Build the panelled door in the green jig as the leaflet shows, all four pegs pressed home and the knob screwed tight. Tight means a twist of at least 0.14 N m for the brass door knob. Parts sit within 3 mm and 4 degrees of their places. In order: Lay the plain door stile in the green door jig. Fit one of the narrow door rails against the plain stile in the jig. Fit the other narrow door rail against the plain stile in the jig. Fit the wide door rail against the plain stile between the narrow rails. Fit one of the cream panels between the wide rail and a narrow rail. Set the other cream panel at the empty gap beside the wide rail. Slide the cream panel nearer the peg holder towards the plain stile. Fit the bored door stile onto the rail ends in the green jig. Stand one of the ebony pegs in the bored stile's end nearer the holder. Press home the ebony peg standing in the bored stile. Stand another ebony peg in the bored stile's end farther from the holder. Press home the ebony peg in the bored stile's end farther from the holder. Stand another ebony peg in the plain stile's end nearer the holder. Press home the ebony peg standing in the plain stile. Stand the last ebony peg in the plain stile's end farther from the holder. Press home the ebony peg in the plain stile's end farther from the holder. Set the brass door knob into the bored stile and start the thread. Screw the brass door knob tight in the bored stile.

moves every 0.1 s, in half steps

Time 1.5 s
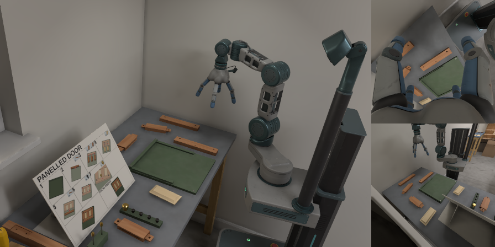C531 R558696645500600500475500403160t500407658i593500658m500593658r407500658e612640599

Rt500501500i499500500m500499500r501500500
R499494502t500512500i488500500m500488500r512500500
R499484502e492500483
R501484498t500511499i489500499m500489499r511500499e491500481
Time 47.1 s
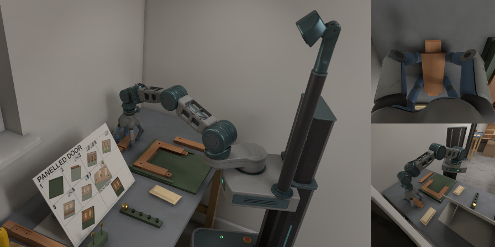C531 R450761630500600500537500407071t500455657i546500657m500546657r455500657e504674588

hold
R500488500
R503474497500502500500
R516454490502510505500
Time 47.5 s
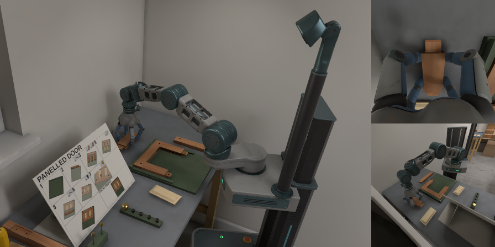C531 R451758630500600500536500407071t500455657i546500657m500546657r455500657e505672587

R532440477504522511500
R553442460504538515500
R569456450504550521500
R578466445503556523500
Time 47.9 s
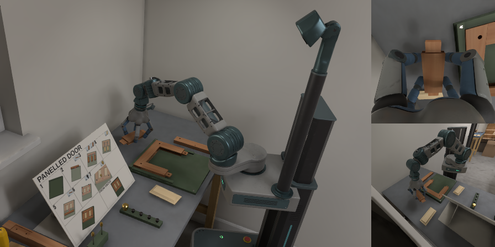C531 R463747621487599506506506400071t500455657i546500657m500546657r455500657e519657575

R580468444499556522500
R580474444494558519500
R583482443491558516500
R584490441488558508500e571464444
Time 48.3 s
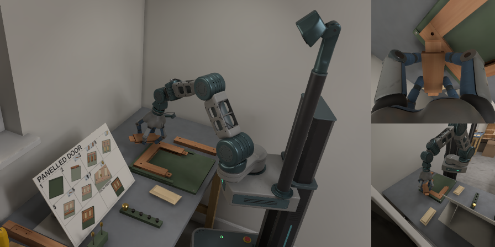C531 R480742609476597510463500407071t500455657i546500657m500546657r455500657e538644560

R582498440485558500500
R578508443482558492500
R577516447482558487500
R574522448481556483500
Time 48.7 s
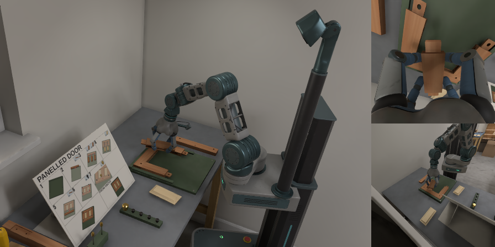C531 R497744597484599507427493432071t500455657i546500657m500546657r455500657e548639551

R572524447483554479500
R563528454486550478500
R552532462489542482500i488501498m501488498r510501498
R533530475494526489500i488501498m501488498r510501498
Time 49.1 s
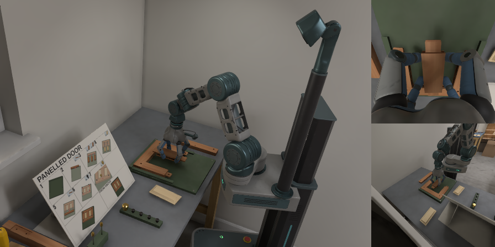C531 R510750587499600500408499461071t500455657i546500657m500546657r455500657e550637548

R516526490498510495500i488501498m501488498r510501498
R503516497i488501498m501488498r510501498
Ri488501497m502488497r510501498
Ri488501497m502488497r510501498
Ri488501497m502488497r510501498
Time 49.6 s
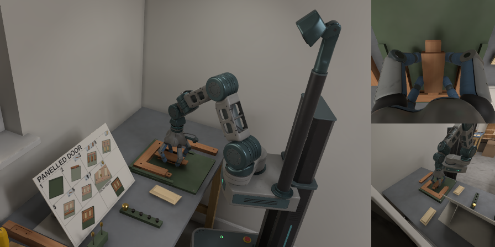C531 R511753586500600500407500463071t500455657i545500657m500546657r455500657e548638549

Ri488501497m502488497r510501498
Ri488501497m502488497r510501498
Ri488501497m502488497r510501498
Rt500506499i488501497m502488497r510501498
Ri488501497m502488497r510501498
Ri488501497m502488497r510501498
R500502500i488501497m502489497r510501498
R500508500i488501497m502489497r510501498
R499518502497500501500i488501497m502489497r510501498
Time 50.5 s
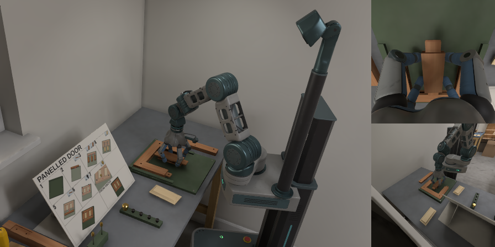C531 R511754586500600500407500463071t500455657i545500657m500546657r455500657e548639550

R497526503495500502500i488501497m502488498r510501498
R493526506i488501497m502488498r510501498
R484516506i488501497m502488498r510501498
R478506510499502502500i488501497m502488497r510501498
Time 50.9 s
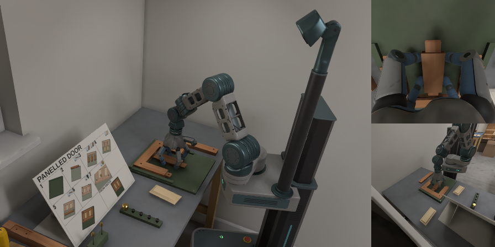C531 R509758587499600498407498463071t500455657i545500657m500546657r455500657e545641553

R475502511i488501497m502488497r510501498e490514508
R475500513i488501497m502488497r510501498
R476500509i488501497m502489497r510501498
R481500509i488501497m502489497r510501498
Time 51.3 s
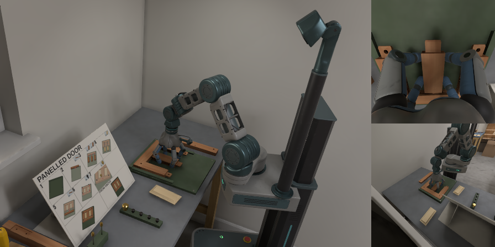C531 R504758589499600497407498464071t500455657i545500657m500545657r455500657e542644555

R489500506i488501497m502489497r510501498
R491500505i488501497m502488497r510501498
R495500502i488501497m502488498r510501498
R500502500t500505499i491501498m502491498r507501499
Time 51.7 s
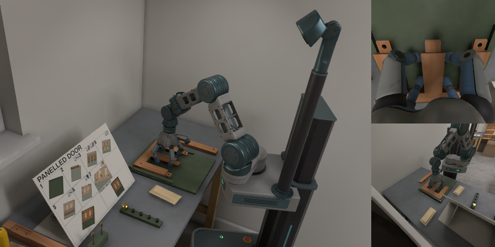C531 R502758590499600497407498464071t500455657i545500657m500545657r455500657e541644556

Rt500502500i497500500m501497500r502500500
Rt500499500i501500500m500501500r499500500
Rt500497500i503500500m500503500r497500500
Rt500496500i504500500m500504500r496500500
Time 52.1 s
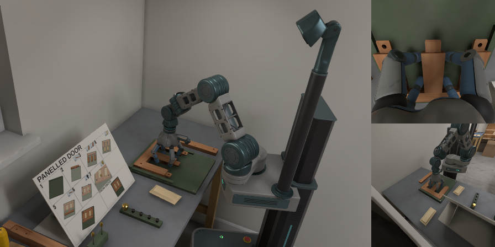C531 R502758590499600497407498464074t500454657i547500657m500547657r454500657e541644556

hold
Rt500497500
Rt500497500m500500499r498500500
Rr498500500
Rm500499500
Rr498500500
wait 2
R500490500
